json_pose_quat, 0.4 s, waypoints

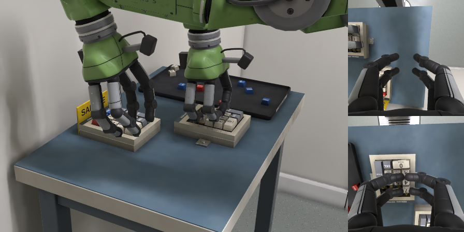R 410 65 40, -14 0 -99, 0 100 0, 0, tips 18 -10 128, 18 6 127, -18 13 130, -18 -13 130. L 478 251 102, -31 -10 -95, -2 99 -10, 30, tips 18 23 146, 18 -23 147, -18 -23 147, -18 23 147. Base. Camera 126 841 452, 38 -81 -44, -90 -44 2
{"right": {"position": [0.410, 0.065, 0.040], "rotation": [0.073, -0.002, -0.997, 0.001], "gripper": 0.000, "thumb": [0.018, -0.010, 0.128], "index": [0.018, 0.006, 0.127], "middle": [-0.018, 0.013, 0.130], "ring": [-0.018, -0.013, 0.130]}, "left": {"position": [0.478, 0.251, 0.102], "rotation": [0.156, -0.001, -0.986, 0.053], "gripper": 0.030, "thumb": [0.018, 0.023, 0.146], "index": [0.018, -0.023, 0.147], "middle": [-0.018, -0.023, 0.147], "ring": [-0.018, 0.023, 0.147]}, "base": [0.000, 0.000, 0.000]}

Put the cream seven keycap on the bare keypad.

{"right": {"position": [0.410, 0.065, 0.038], "rotation": [0.075, -0.001, -0.997, -0.002], "gripper": 0.003, "thumb": [0.018, -0.012, 0.129], "index": [0.018, 0.009, 0.128], "middle": [-0.018, 0.008, 0.127], "ring": [-0.018, -0.008, 0.127]}, "left": {"position": [0.477, 0.251, 0.101], "rotation": [0.157, -0.001, -0.986, 0.053], "gripper": 0.029}}
